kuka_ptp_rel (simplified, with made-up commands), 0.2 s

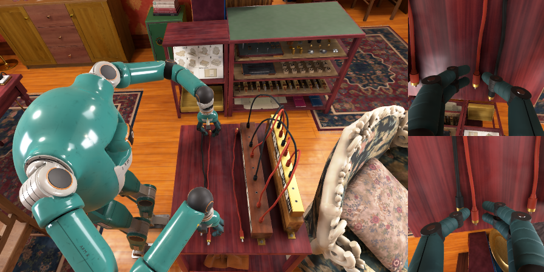R joints 54 55 -34 111 64 -102 55, 457 -240 35, 6 -1 -100, 100 -5 6, 20, tips 0 -19 146, 12 19 146, -12 18 147. L joints 61 56 -44 110 68 -98 59, 455 216 34, 4 1 -100, -100 -1 -4, 20, tips 0 19 146, 12 -18 147, -12 -18 147. Torso joints 449. Base. Camera 500 -535 888, -6 65 -76, 100 2 -6

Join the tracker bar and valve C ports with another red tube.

R: PTP_REL {A1 -0.45, A2 -0.56, A3 -0.76, A4 -1.27, A5 -1.11, A6 1.28, A7 -1.16}
R: GRIP(20.5)
L: PTP_REL {A1 -0.65, A2 -0.27, A3 -0.47, A4 -0.37, A5 -0.92, A6 0.84, A7 -0.62}
L: GRIP(20.3)
